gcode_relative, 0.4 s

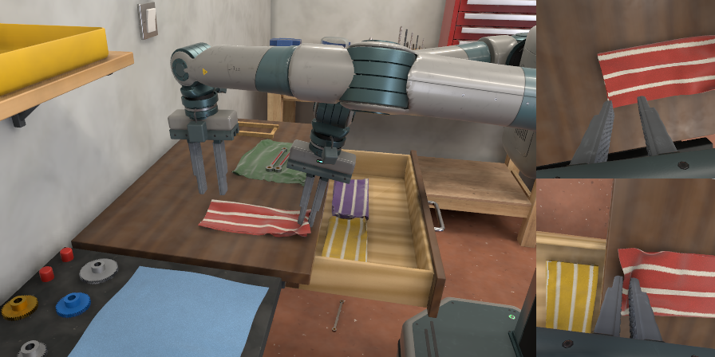R 579 251 833, 17 -1 -99, 99 -1 17, 10. L 778 282 902, -7 -4 -100, -100 1 7, 34. Base. Camera 492 1058 1333, 19 -88 -45, -98 -21 1

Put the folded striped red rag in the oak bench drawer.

T1 G91 G1 X-12.9 Y-0.4 Z0.3 A0.0 B0.0 C0.0 S5.7
T2 G91 G1 X-10.0 Y-6.0 Z-8.7 A0.5 B0.5 C0.0 S34.3
